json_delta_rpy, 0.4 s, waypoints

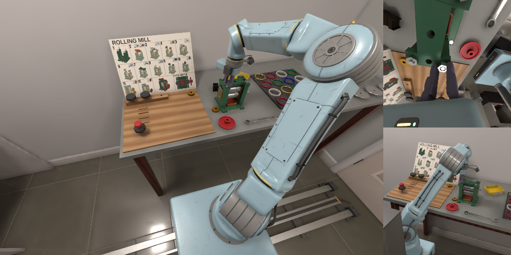R 530 -145 163, 0 0 -100, -89 -45 0, 16. Base. Camera 13 166 557, 61 -16 -78, -25 -97 0

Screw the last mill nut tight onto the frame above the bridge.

{"arm": {"position": {"x": -0.2, "y": 6.0, "z": -0.1}, "rotation": {"roll": -0.1, "pitch": 0.0, "yaw": -48.5}, "grip": 0.00}}
